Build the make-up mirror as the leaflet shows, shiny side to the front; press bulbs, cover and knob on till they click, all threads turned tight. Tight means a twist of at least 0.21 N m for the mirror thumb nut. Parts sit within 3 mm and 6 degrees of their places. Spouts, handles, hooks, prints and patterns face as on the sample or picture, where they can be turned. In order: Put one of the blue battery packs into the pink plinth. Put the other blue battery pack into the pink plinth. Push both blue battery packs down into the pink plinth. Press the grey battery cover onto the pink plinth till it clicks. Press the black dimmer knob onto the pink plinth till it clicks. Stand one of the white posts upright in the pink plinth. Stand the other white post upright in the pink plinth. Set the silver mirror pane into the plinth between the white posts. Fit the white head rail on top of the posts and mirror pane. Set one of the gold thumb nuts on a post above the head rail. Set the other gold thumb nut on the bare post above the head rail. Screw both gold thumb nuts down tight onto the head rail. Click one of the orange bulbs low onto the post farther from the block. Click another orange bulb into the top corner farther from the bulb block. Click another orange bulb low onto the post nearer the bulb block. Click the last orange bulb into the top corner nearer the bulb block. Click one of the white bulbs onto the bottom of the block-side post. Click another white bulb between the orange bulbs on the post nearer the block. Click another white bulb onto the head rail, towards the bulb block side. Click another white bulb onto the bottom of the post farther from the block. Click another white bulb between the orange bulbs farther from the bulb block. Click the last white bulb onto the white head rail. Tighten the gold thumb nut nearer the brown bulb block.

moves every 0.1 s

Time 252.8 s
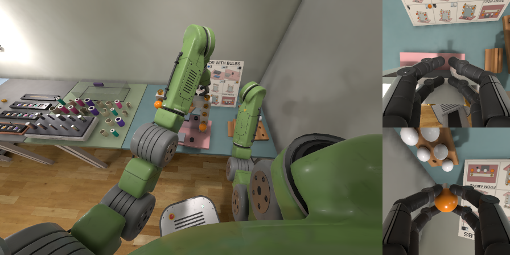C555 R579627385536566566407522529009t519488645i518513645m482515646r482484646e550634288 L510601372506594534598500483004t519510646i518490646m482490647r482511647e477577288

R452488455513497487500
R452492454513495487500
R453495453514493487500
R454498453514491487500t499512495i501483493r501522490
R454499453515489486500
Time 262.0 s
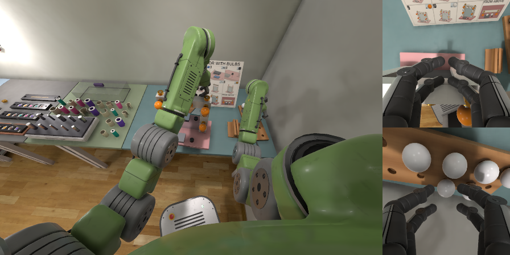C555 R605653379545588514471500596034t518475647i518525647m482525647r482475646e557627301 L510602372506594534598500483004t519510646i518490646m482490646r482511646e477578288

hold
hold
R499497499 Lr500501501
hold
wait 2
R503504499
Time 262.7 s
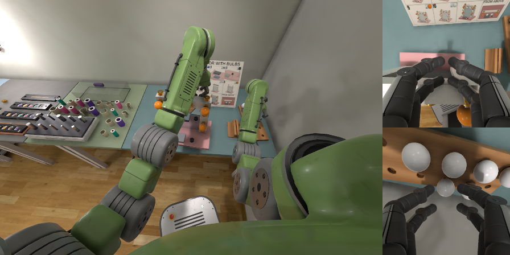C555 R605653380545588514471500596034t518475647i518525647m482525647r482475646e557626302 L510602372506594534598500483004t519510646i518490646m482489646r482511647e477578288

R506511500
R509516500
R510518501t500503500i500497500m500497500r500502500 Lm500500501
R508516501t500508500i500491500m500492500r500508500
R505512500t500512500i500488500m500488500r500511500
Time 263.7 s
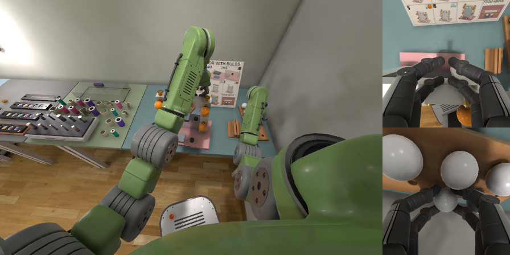C555 R610663381545588514471500596011t519486646i518513646m482516646r482483646e559629301 L510602372506594534598500483004t519510646i518490646m482489647r482511647e477578288

Rt500511496i500484494m500483494r500517494
Rt500508497i500487495
R500498498i500489496m500483494 Lr500501500
Ri500489495r500519492
Rm500484493
hold
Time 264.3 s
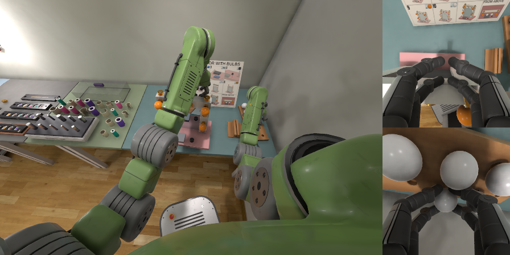C555 R610663381545588514471500596007t519488645i518511645m482515646r482483646e559629301 L510602372506594534598500483004t519510646i518490646m482489646r482510647e477578288

R499494498
R499489498
R499483499
R499476499500499499500
R496467498499493497500 Lm500500501r500501500
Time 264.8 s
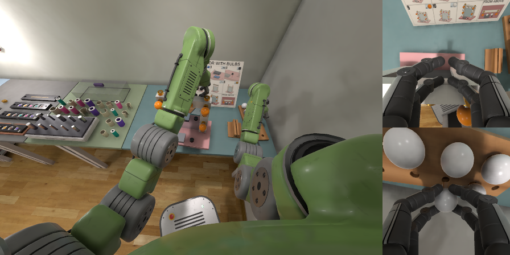C555 R610657381545588514470500595007t519488645i518511645m482515646r482483646e559627302 L510602372506594534598500483004t519510646i518490646m482489646r482510647e477578288

R491460498499486494500
R480455497497476488500t499507497i501488495m501483493r501520492
R468455496495468484500t499508496i501486493m501480491r501522490
R459460493493465481500t499510496i501484493m501478490r501524489
R454465491491464480500t499511495i501483492m501477489r501525488
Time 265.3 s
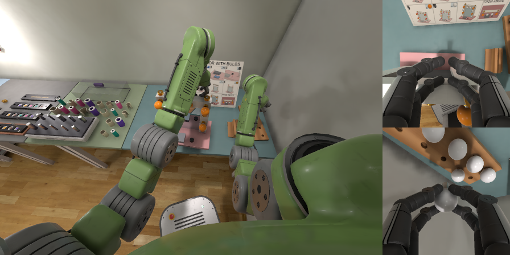C555 R598635380554578532432517572006t519488645i518511645m482515646r482483646e552627296 L510602372506594534598500483004t519510646i518490646m482490647r482511646e477578288

R452471487489465478500i501483492m501477489r501524489
R452476484488465477500i501483492m501478489r501523489
R452482480487465476500 Lm500499499
R454487476487466476500
R457492472486467475500
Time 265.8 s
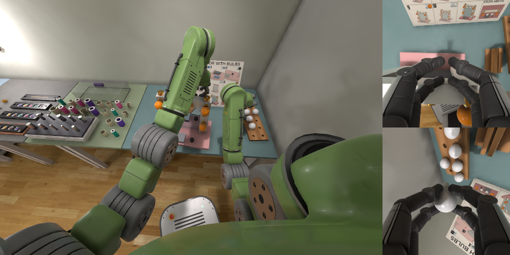C555 R573623372556564552421560512006t519489645i518511645m482515646r482484646e543631279 L510602372506594534598500483004t519510646i518490646m482490646r482511646e477578288

R459496470485467474500
R462501468485468473500t498510496i501483493m501478490r501524490
R464505466485468472500i501483493m501478490r501524490
R466510465485468471500i501483493m501478490r501524490 Lm500500501r500500501
R467514464486469470500i501484492m501478489r501524489
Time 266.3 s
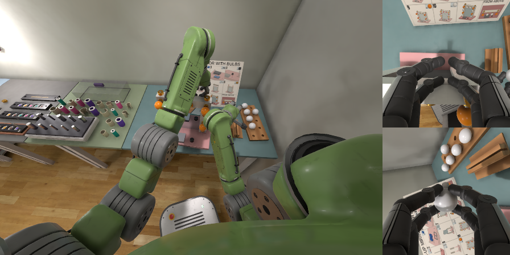C555 R553624356549554568470584456006t519488645i518511645m482515646r482483646e545634254 L510602373506594534598500483004t519510646i518490646m482489646r482511646e477578288

R468518464486470470500i501484492m501478489r501524488
R469521465486470469500i501484492m501478489r501524488
R469525466487470468500i501484493m501478490r501524489e538495472
R468528468488470468500i501484492m501478489r501524489
R467532471488470467500i502484492m501478489r501524489
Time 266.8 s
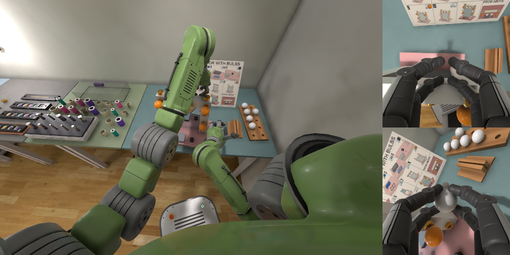C555 R536634339537547580547565441006t519488645i518511645m482515646r482484646e564631237 L510601373506594534598500483004t519510646i518490646m482489647r482510647e477578289

R467534475489471467500i502484492m502478489r502524489
R466538483490471467500i502484493m502478490r502524489 Lr500501500
R466539492490472467500i502484493m502478490r502524489
R472534505492475472500i502484493m502478490r502524489
R478527516493480479500i502484493m502478490r502524489
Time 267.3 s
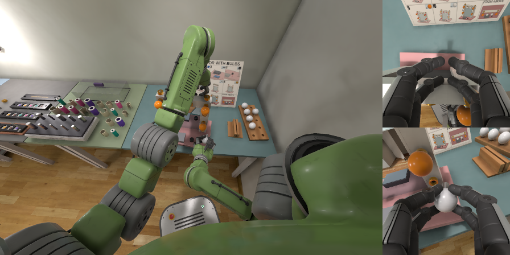C555 R519653334521545587595513470006t519488645i518511645m482515646r482484646e572630241 L510601373506594534598500483004t519510646i518490646m482489647r482510647e477578289

R488517519495487488500i502484493m502478490r502524489
R495508515497493494500i502484493m502478490r502524489 Lm500500499r500501499
R499503508i502484492m502478489r502524488
R499501502499499500500t499508497i502487495m502481492r502521491
R499500499t499505498i502491496m502484493r502518493
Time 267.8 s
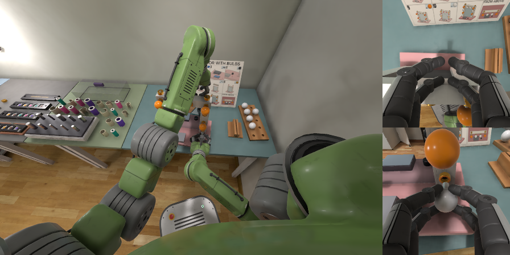C555 R516658341516547587598500482006t519488645i518511645m482515646r482484646e567632239 L510601373506594534598500483004t519510646i518490646m482490646r482511646e477578289

Ri502491496m502484493r502518493
Ri502491496m502483493r502518493 Lr500501501
Ri502490496m502483493r502518492e500512499
Ri502490496m502483493r502519492 Lm500500501
Ri502490496m502483493r502519492 Lr500500501
